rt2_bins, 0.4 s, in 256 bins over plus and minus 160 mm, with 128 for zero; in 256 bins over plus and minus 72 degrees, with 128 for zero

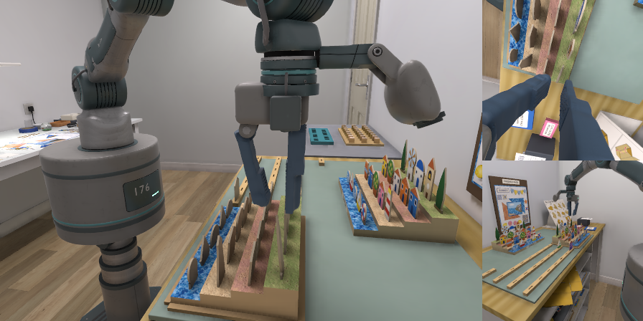R 705 -275 172, 0 0 -100, 96 26 0, 20. Base. Camera 822 -616 335, -45 85 -29, 89 46 -3

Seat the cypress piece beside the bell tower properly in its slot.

0 128 128 105 128 127 129 198 128 128 128
